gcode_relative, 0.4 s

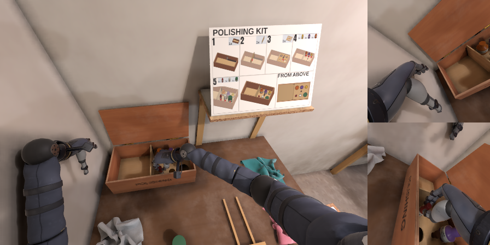R 539 41 100, 9 17 -98, 36 91 19, 10, tips 15 33 124, 23 57 126, 6 59 125, -10 43 56, -22 42 51. L 529 306 278, 0 0 -100, -100 0 0, 96, tips 15 12 123, 21 -106 124, 4 -106 125, -13 -107 122, -28 -104 102. Base. Head -10 44. Camera 131 -13 809, 71 -12 -70, -17 -99 0

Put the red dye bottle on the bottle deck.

T1 G91 G1 X-0.1 Y-0.4 Z-11.2 A0.0 B0.0 C0.0 S0.0
